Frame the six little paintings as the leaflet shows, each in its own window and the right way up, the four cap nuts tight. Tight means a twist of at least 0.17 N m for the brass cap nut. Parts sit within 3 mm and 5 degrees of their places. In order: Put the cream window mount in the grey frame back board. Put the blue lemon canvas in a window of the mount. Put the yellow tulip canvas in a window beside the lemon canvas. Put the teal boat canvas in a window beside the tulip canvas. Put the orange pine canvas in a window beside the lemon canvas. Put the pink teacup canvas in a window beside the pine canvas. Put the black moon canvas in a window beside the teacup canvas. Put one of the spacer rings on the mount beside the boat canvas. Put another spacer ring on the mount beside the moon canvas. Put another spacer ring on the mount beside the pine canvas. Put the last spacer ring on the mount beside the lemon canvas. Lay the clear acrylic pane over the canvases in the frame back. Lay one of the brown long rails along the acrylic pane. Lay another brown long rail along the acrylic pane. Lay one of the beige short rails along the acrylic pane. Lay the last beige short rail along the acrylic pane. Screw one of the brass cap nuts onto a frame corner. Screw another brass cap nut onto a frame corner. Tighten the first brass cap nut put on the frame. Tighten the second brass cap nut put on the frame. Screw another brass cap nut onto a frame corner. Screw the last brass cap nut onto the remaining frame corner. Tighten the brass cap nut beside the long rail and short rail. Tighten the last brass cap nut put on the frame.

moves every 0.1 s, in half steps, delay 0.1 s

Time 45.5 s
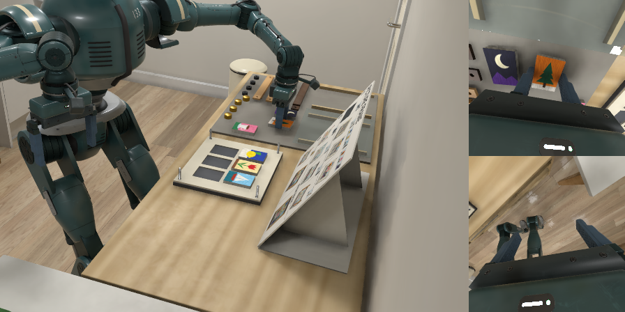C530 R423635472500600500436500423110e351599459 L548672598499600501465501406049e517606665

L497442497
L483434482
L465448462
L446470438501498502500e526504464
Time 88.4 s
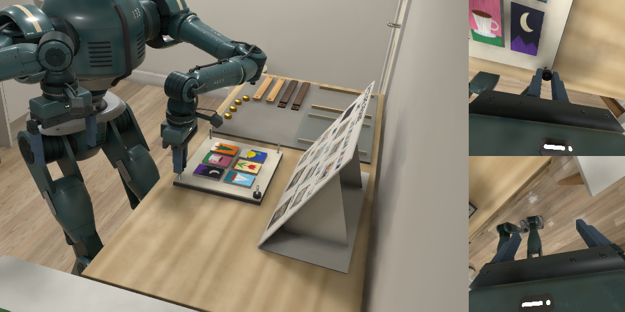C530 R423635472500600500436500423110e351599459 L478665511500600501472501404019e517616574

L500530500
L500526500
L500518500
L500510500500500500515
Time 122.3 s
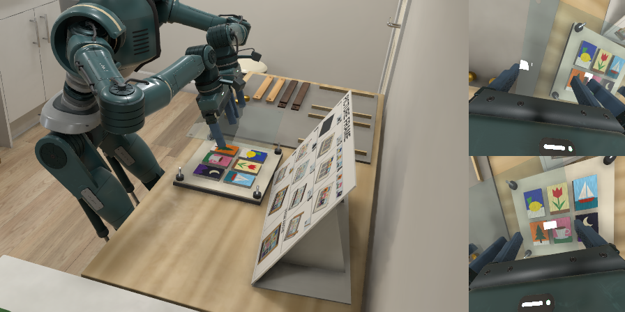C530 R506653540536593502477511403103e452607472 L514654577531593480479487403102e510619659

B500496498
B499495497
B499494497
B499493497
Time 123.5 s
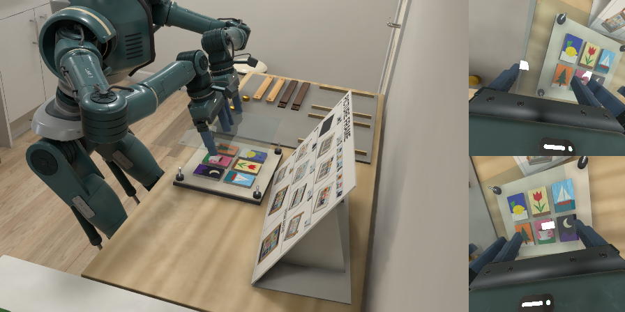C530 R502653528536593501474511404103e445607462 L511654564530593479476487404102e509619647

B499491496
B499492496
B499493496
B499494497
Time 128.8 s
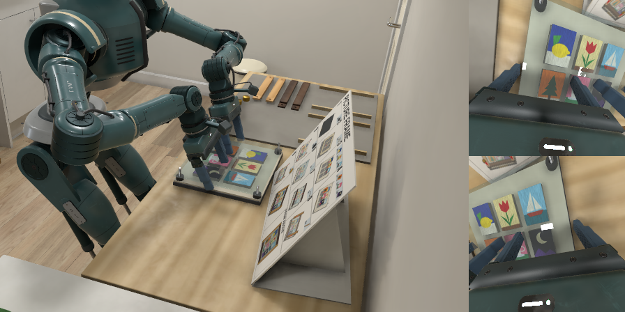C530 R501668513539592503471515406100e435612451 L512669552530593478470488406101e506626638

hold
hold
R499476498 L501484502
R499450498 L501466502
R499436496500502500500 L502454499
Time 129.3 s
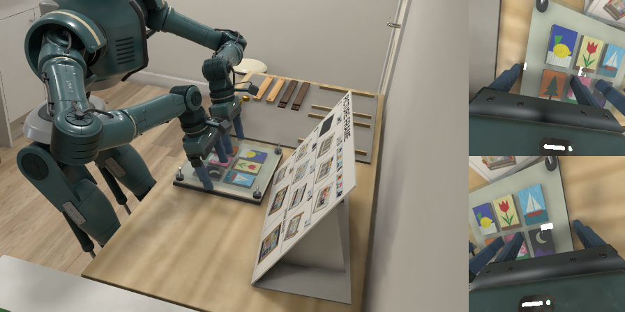C530 R501666513539592503471515406100e434612451 L513668553530593479470488405100e506626638

R500440485502506501500 L503454497e510472497
R502460452505520505500 L516460491500498500500
R502482417510534508460 L533470485502496499460
R503496396515542508460 L548486479504496501460
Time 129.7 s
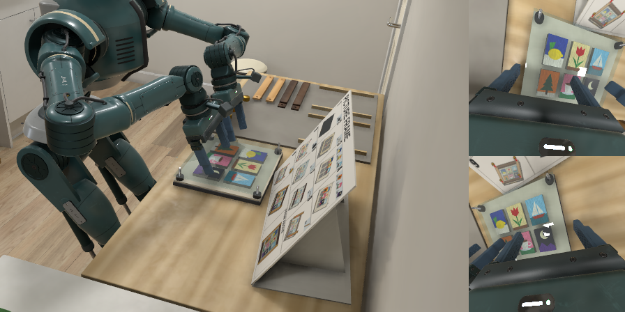C530 R501654508538593502464516408100e432607449 L514659552530593478470488405100e508620637

R503500389515544508460 L556494477504494499460
R503500389517546508460 L560500476504494499460
R503500389518546505460 L560500476504494499460
R503500389518546504460 L559500474504494499500
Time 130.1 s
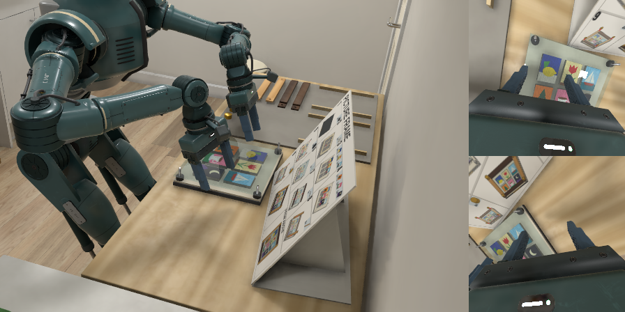C530 R502654482532595502432524431069e416604446 L527657546531594483474491404064e508617628

R503500389517546502460 L557500474504494499500
R505500389516548500460 L556506477504494499500
R506500391516548498460 L551512480504494499500e496488464
R506500391517548495463 L542520487
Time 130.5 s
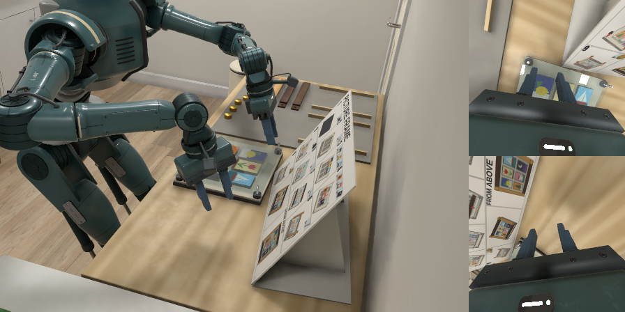C530 R503654461531595503415530458037e411603446 L538658542532594487478494403038e508615622

R508500390517548495500 L533524491
R510500392515546494500 L523528494
R514504397514544492500e510498499 L517530495
R526512412512538492500 L514528496
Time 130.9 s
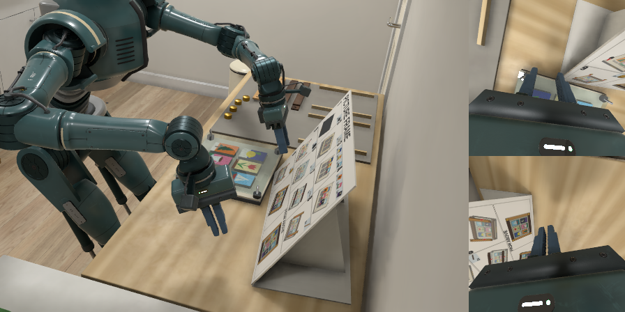C530 R505654437536593504407536494001e410603446 L545663539532594489480495402038e507616617

R542520435507528494500 L512524497
R552530461503516497500 L508514500
R553532482
R552530494500502500500 L500500500
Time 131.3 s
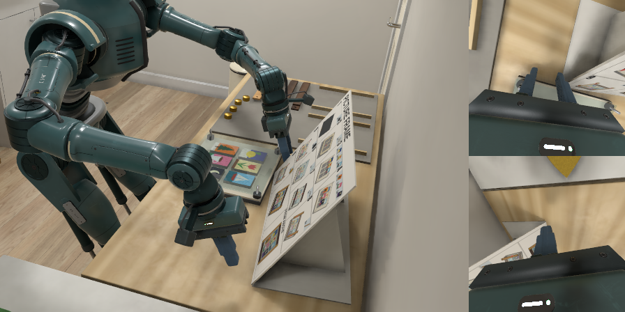C530 R513658422540592502410539517000e419605446 L548668539532594489480495402038e506618616

R551530499
R549530497
R543528497
R525516500
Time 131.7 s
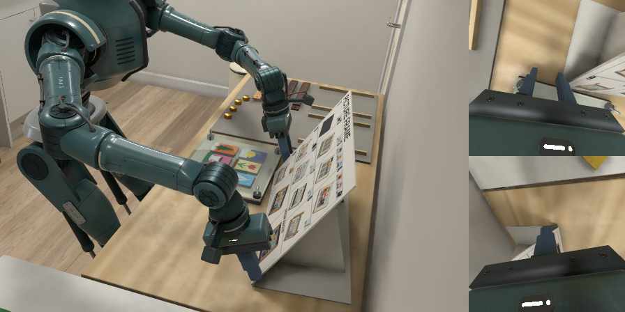C530 R525665420540592502410539518000e435610451 L548668539532594489480495402038e506618616

R509504502
hold
R500500500
hold
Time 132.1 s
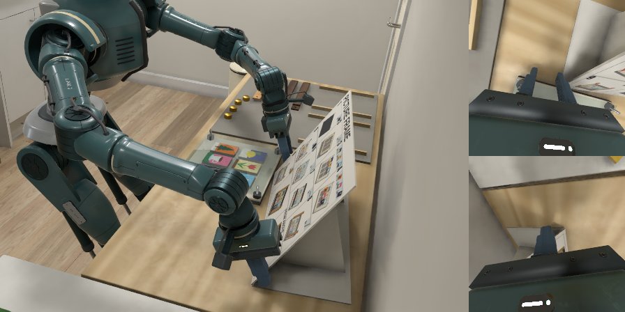C530 R527666420540592501410539518000e436610451 L548668539532594489480495402038e506618616

hold
hold
R505500509 L498500492
R509500516 L497500482
R509500516 L497500482
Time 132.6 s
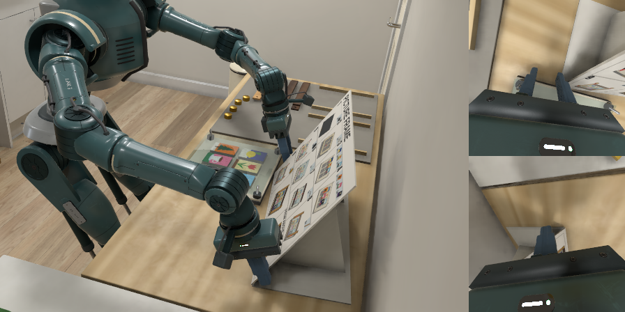C530 R527666422540592501410539518000e436610451 L548668538532594489480495402038e506618615

R505500511 L496500486
R503500512 L497500488
R502500514 L497500488
R504500515 L497500488
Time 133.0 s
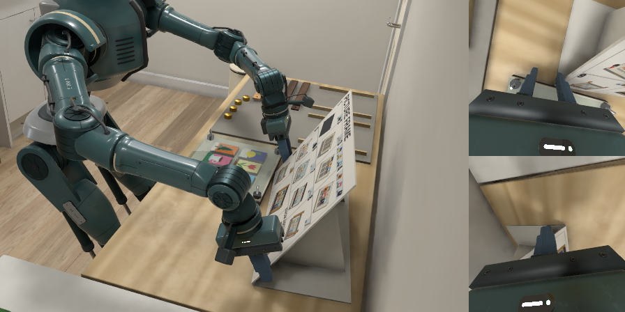C530 R528666423540592500410539518000e436610451 L548668536532594489480496402037e505617612

hold
hold
R507500527504500499500 L506500500498504501500
R511500542504502499500 L518500514498506501500
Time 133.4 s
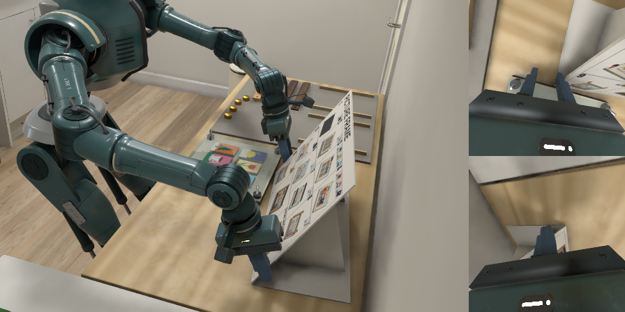C530 R528666423540592500410539518000e436610451 L548668536533594490480496402037e505617612

R511500549502504499500 L524500520496508501500
R511498549502504499500 L522500521496508501500
R511498547504504499500 L522500519496508501500
R511498549504504499500 L524500518496508501500
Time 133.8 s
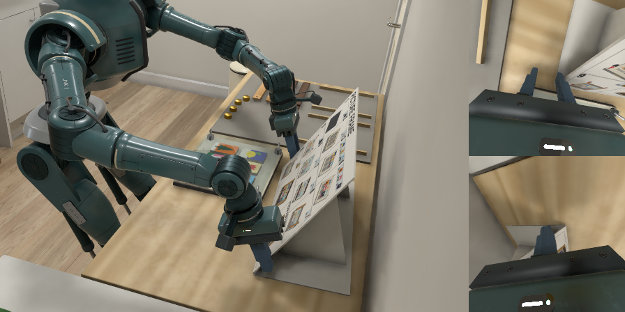C530 R529666431540592498411539522000e434610450 L554668542532594489476496403037e506617616

R509500549502504499500 L524500518498508501500
R509498549502504499500 L522500519498508501500e505494517
R511498549504504499500 L522500519496508501500e505494519
R511498549504504499500 L522500521496508501500
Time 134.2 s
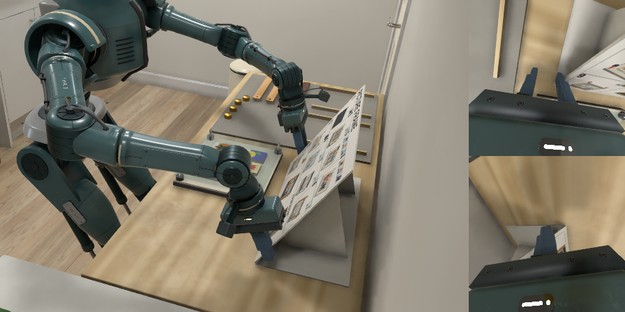C530 R530666438540592496412539526000e433609450 L560668548531594487472497404037e507617621

R511498549504504499500 L522500521498508501500
R511498549504504499500 L522500521498508501500
R511498549502504499500 L524500518
R510498545502504499500 L521500515496506501500
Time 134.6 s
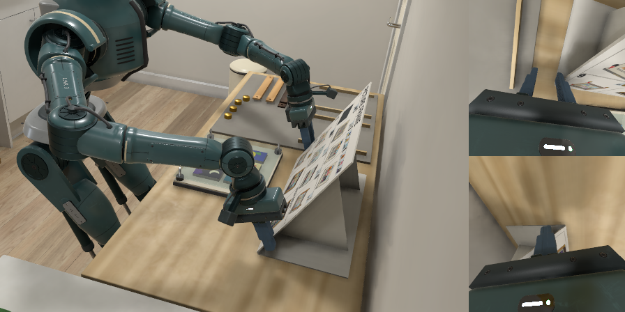C530 R531666447539592495413539531000e434610450 L566668555531594486467496406037e508616626

R509498533 L510500508
R505498519 L499500498498504501500
R502498508 L497498495
R501498502 L498500499
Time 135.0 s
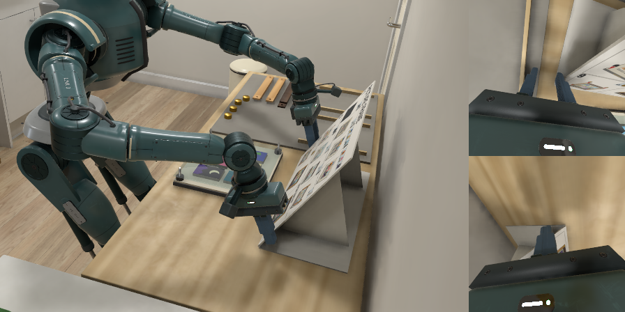C530 R531666450539592494413539532000e435610451 L568668558530594485465496406037e508616627

R499498496 L501500504
R497498490 L503500510
R495500483 L505500517
R495500483e495492497 L505500517
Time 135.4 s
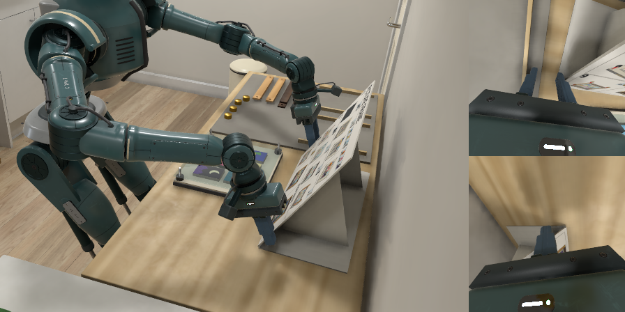C530 R531666448540592495413539532000e434610450 L569668560530594484465495407038e509617629

R495500489 L505500511
hold
hold
hold
R500474500 L499472502
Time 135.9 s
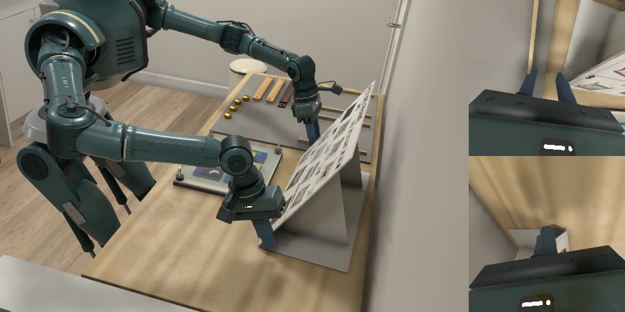C530 R530666447540592496413539532000e433609450 L570667561530594484465495407038e509617630

R499446502500498500500 L499446511500504500500
R483426513501484502500 L501446541501518504500
R464424526500466506540 L501468572504532507500e503480564
R443440542497442511500 L503484595506540507500
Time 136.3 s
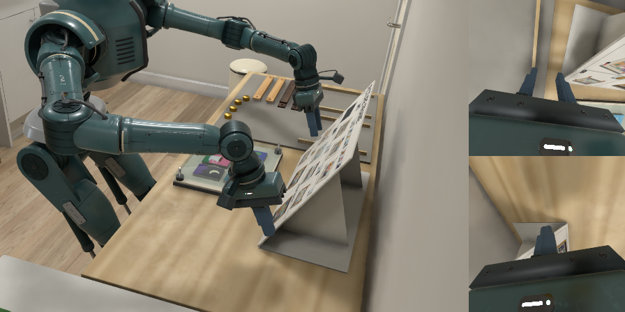C530 R529656448539592497412538527000e431606449 L569659565528594482459495409038e509613634

R423460554496422516500 L502494607508544508500
R412474559496414516500 L501502612508546508500
R408476560494412516500 L501502612508548508500
R408476558490412515500 L501500612510548506500
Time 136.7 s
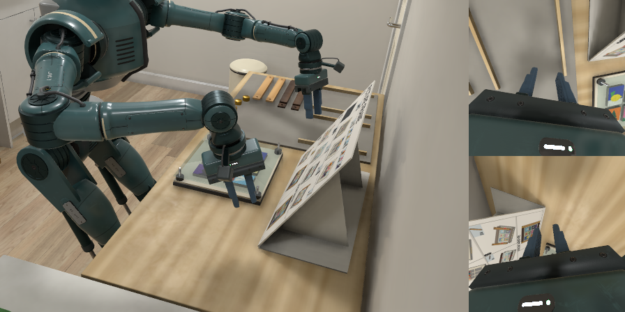C530 R511646460526596513409529471034e421602446 L570657590515597480430496429038e507612654

R409476555487412514500 L503500613510546506500
R409476554486412510500 L503502613510546506500e485486545
R409474554486412508500 L503502613511548503500e488482540
R411474553485412506500 L502500613513548501500
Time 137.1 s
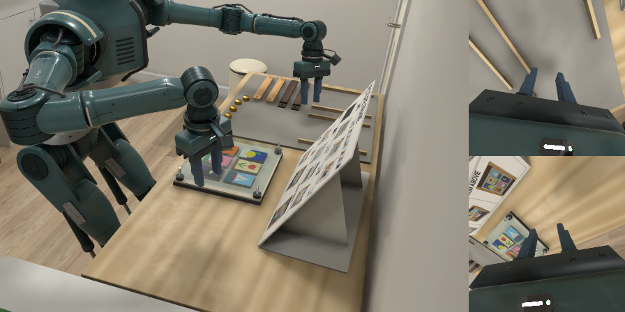C530 R494641470511598514437518424040e415600446 L570657611506598483412497453038e505610662

R414478550485414504500 L504500615513548501500
R423480546486422502500 L504500615513548501500
R436482538488434501500 L504500615513548501500
R463488523492460500500 L506500614512548499500
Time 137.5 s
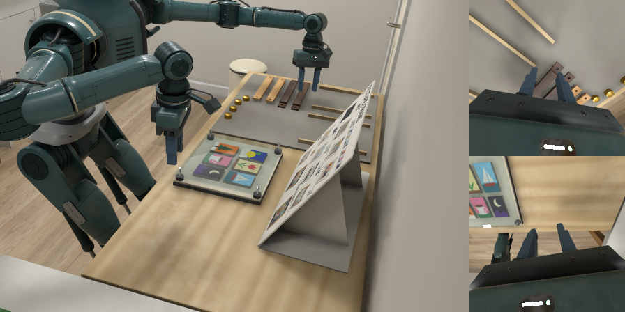C530 R476636481502600506493506400040e408599445 L571657636500600490401499487038e502608670

R486496510 L507502612512546497500
L507514602510542497500
R500502500 L504530584508536498500
L503544551506522498500
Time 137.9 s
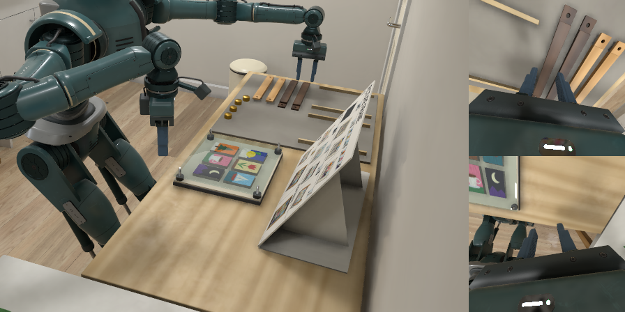C530 R471635484502600503511502401040e407598445 L572658659499600498402499521038e499607675

L501548518
L501532502e496504501
Le500496500
hold
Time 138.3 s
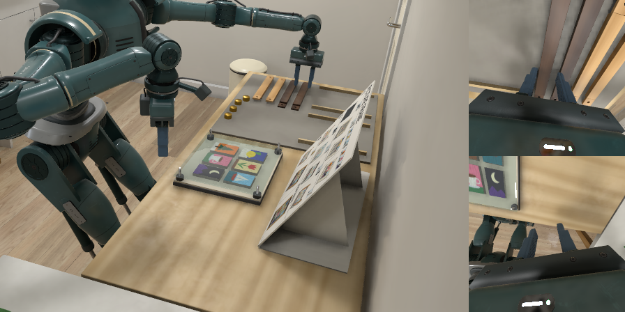C530 R471635484501600503511503401040e407598445 L572667666499600500405499530038e499609675

L499500498
hold
hold
L501514498499498498500
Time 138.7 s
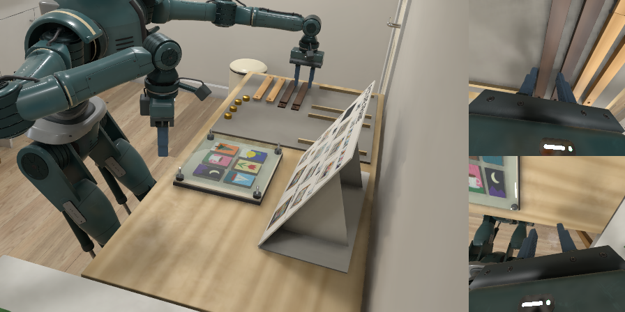C530 R471635484501600503511503401040e407598445 L572667666499600500405499530038e499609675

L503526495
L503528497
L502520499
L500512500
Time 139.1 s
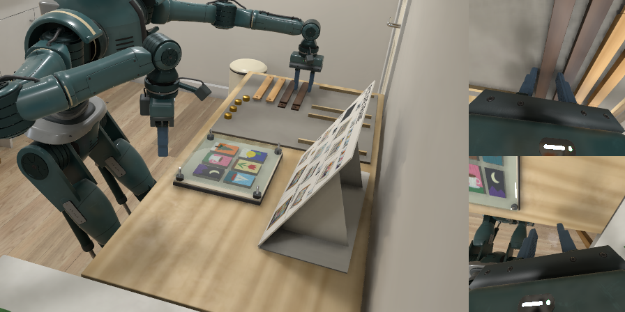C530 R471635484501600503511503401040e407598445 L573671666500600500404500529038e499611675

L500506500
hold
L500502500
L500502500500500500462
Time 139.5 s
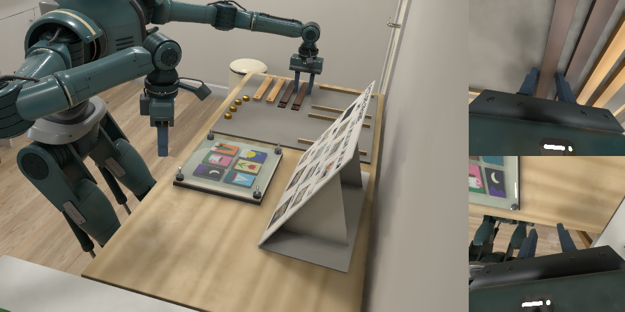C530 R471635484501600503511503401040e407598445 L573673665500600500404500529038e499612674

L500500500
hold
hold
hold
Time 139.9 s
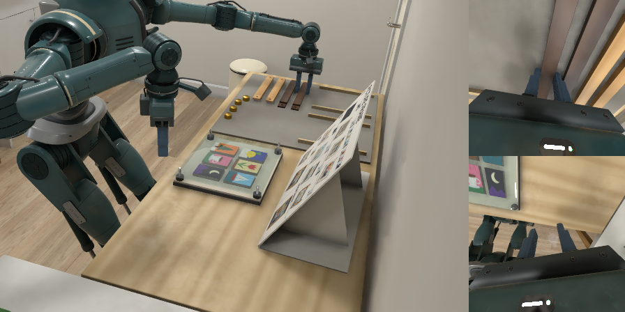C530 R471635484501600503511503401040e407598445 L573673665500600500404500529026e499612674

hold
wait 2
L500470500
L499440498
L495420491499498498500
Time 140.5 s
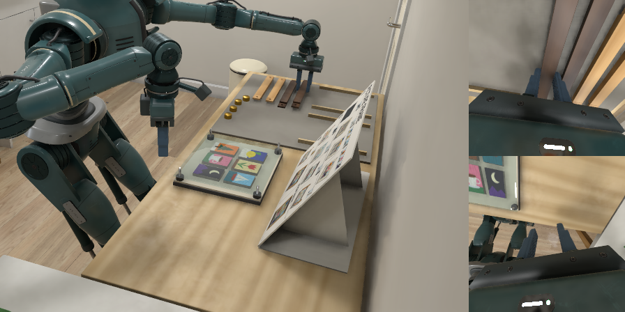C530 R471635484501600503511503401040e407598445 L573669665500600500404500529025e499611675

L489422476500496500500
L479446446500492500500
L471476417500488500500e496492507
L463496402501486502500
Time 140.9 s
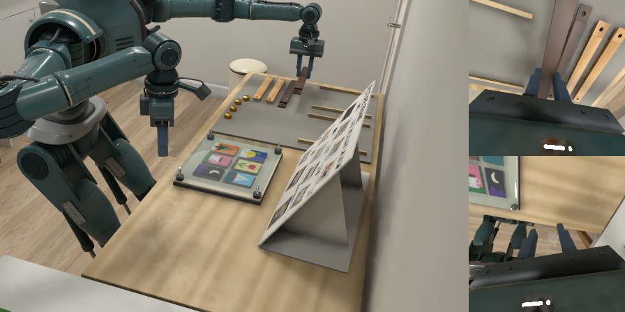C530 R471635484501600503511503401040e407598445 L570655657501600500403501525025e498606678

L462500398499484502500
L462500396498484501500
L462500398498486501500
L460502397498486501500
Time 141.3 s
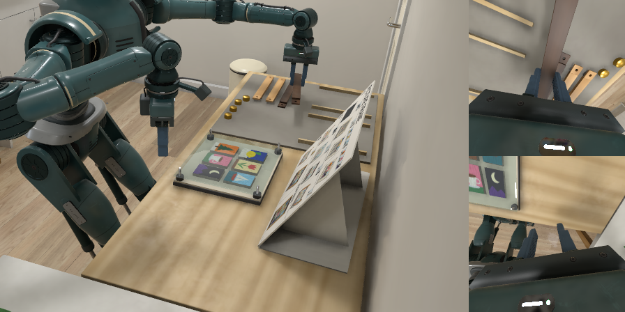C530 R471635484501600503511503401040e407599445 L562655635501600501401501513025e498607676

L462502396498484501500
L462500398498484501500e521500461
L463500400501486502500
L465500408500488500500
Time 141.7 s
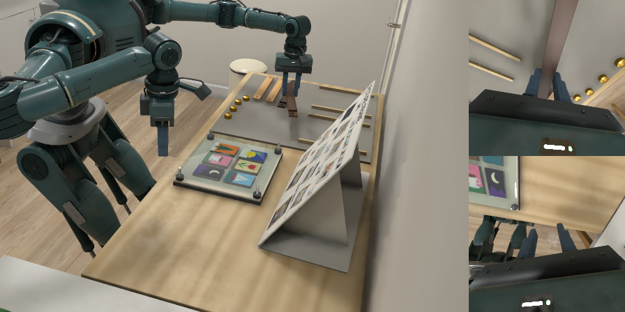C530 R471635484501600503511503401040e407598445 L553655613501600500400501502025e502608669

R500500500 L471500423498488501500
L484498455
L494500485
L500500500500500500500
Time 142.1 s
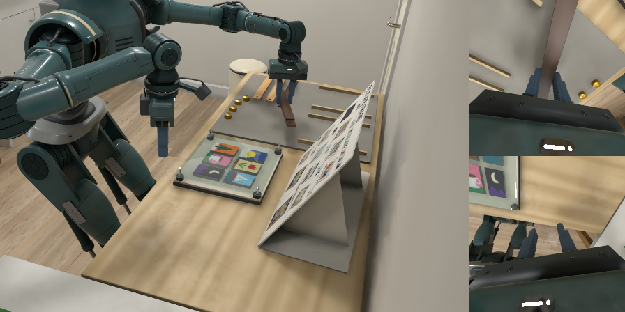C530 R471635484501600503511503401040e407598445 L548655600501600500400501495025e506609661

L501500502
B500499499
B500495489
B500487471
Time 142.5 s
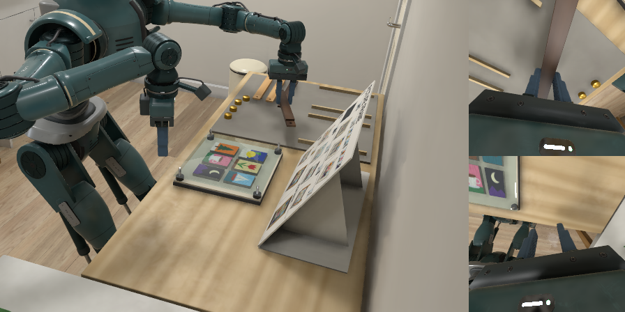C530 R471635483501600503510503401040e407598445 L548655599501600500400501496025e506609661

B499480455
B499477449
B499479453
B500485467
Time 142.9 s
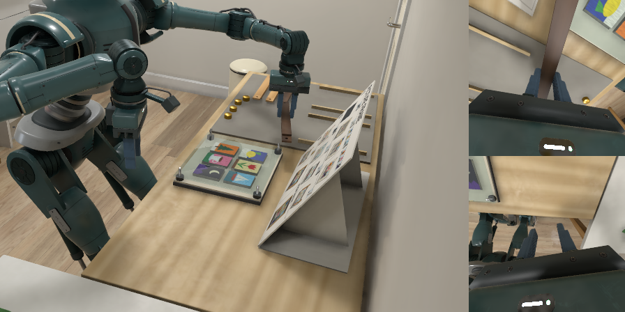C530 R455635468502600503497503400040e389598439 L547655573501600500400501509025e512609642

B500493484
B501494486
B502488472
B503481455
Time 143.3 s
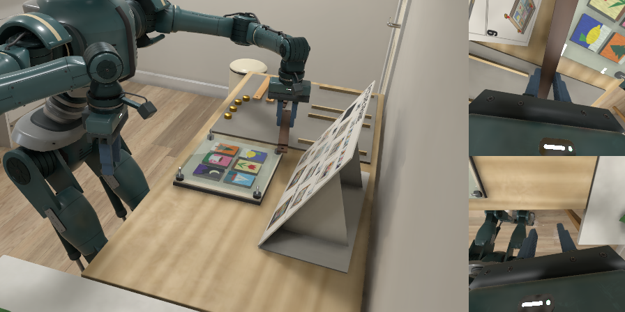C530 R447634462502600502491502400040e378598436 L546655560501600500401501515025e515609630

B503477449
B503479453
B502486467
hold
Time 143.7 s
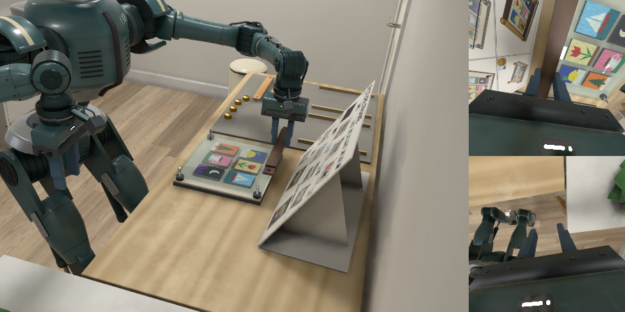C530 R428635447502600502477503403040e357598433 L540655531501600500404501529025e520609605

hold
hold
hold
hold
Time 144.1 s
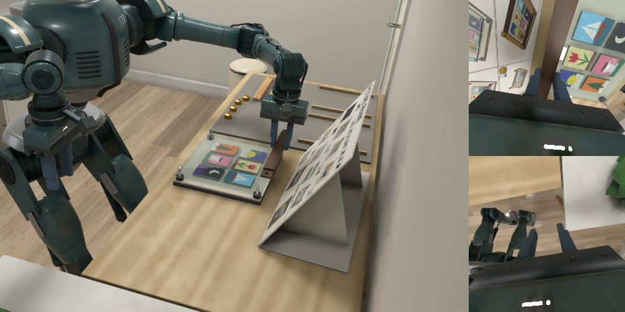C530 R427635447502600502476503403040e354598433 L540655530501600500405501530025e520609602

hold
hold
L499510498
L499520498
L501524498
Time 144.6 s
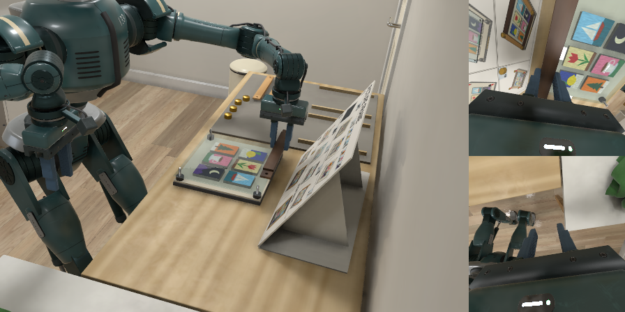C530 R427635447502600502476503403040e354598433 L540656529501600500405501530025e520609601

L501520498
L499512498
hold
L500500500
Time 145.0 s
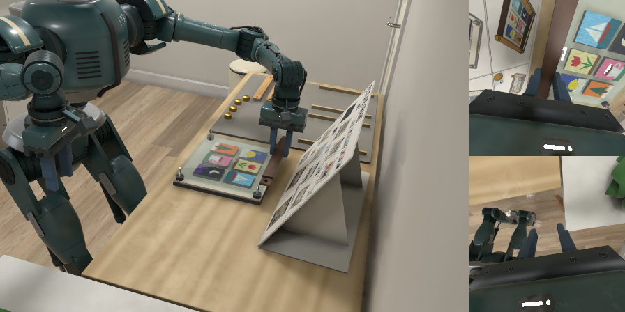C530 R427635447502600502476503403040e354598433 L540660529501600500405501530025e520611601

hold
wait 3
L487502506
L473506509502500501500
L477512508
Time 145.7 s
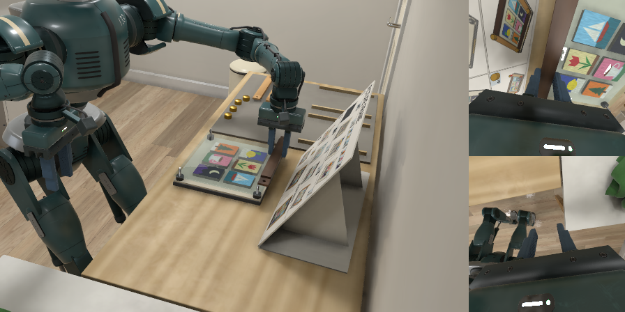C530 R427635447502600502476503403040e354598433 L538661530501600500405501530025e520612602

L490516503501500502500
L498516501
L500514500
hold
